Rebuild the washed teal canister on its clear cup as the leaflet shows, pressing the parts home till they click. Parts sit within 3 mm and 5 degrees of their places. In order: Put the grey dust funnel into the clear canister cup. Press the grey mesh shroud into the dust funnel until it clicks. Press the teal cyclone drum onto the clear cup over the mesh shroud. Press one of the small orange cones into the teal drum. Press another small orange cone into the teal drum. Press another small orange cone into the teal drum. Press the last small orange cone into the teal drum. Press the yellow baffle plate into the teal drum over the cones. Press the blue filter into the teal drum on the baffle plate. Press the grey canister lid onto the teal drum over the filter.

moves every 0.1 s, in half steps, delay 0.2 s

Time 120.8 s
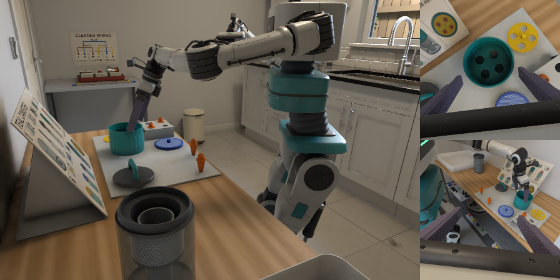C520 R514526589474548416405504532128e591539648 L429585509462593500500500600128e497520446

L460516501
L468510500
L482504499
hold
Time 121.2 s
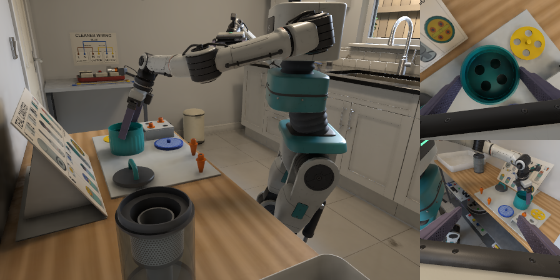C520 R514526589474548416405504532128e591539648 L421590508462593500500500600128e496521452

hold
L500500500500500500460
L500500500500500500460
L500500500500500500460
hold
L500500500
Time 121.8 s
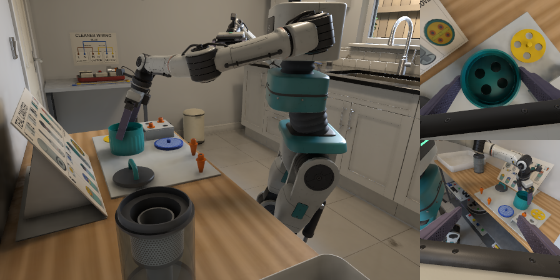C520 R514526589474548416405504532128e591539648 L421590508462593500500500600128e496521453

L500500500500500500490
L500500500500500500490
L500500500500500500490
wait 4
L500478498
L503454490500498500500
L516438465500494500500
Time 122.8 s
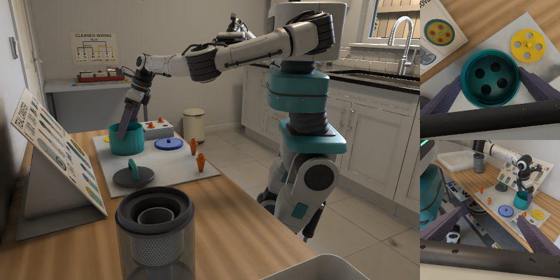C520 R514526589474548416405505532128e591539648 L421587508462593500500500600124e496521452

L530438436500490500500
L536446417500488500500
L540454411500486498500
L542460409500484498500
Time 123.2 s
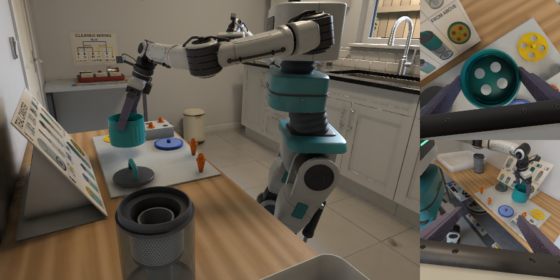C520 R514526588474548416405504532128e591539647 L427575494462592497493500600124e498516438

L542458407500484498500
L542458407500486498500
L542458407498486500500
L542460407498484500500
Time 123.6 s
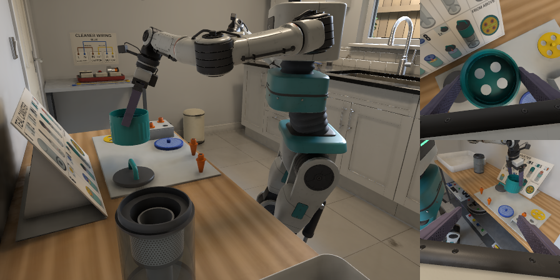C520 R514526589474548416405504532128e591539647 L436566474462592493482500598124e505512421

L542460407500484498500e550472432
L542462405500486498500e554476436
L544464405500486498500e558482440
L544468405500486498500e564484442
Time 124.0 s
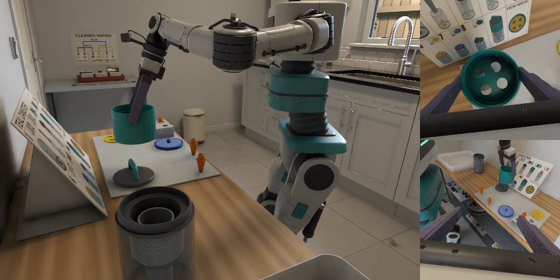C520 R514526589474548416405504532128e591539647 L445557454463592489471500596124e516508406

L542468405498484500500
L544472405498484500500
L544474405500486500500
L544476403500486500500
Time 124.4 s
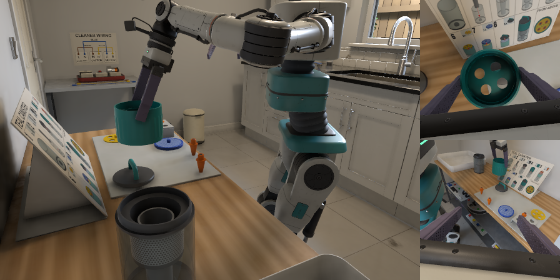C520 R514526589474548416405505532128e591539647 L453552436465592485462500592124e530504394

L546478403500484498500
L546480403498484498500
L544484403498486500500
L544486403500486500500
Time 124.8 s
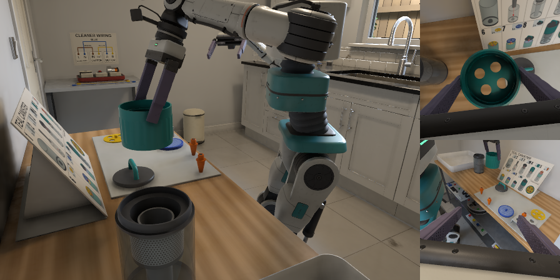C520 R514526589474548416405504532128e591539647 L464547412467592481451501587124e546502387

L546486403500484500500
L546488403498484500500
L546490403498486500500
L544494403500486500500
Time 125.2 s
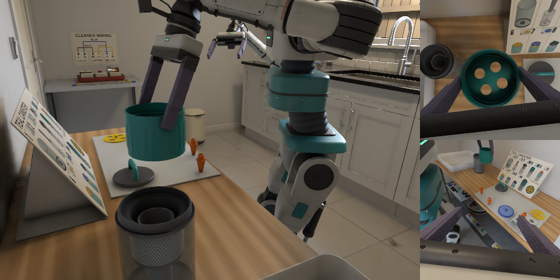C520 R514526589474548416405504532128e591539647 L474544391469592477441500581124e563499383

L542496407500486498500e550496499
L533498428498488498500e534502500
L525498450498492500500e524502500
L512498473
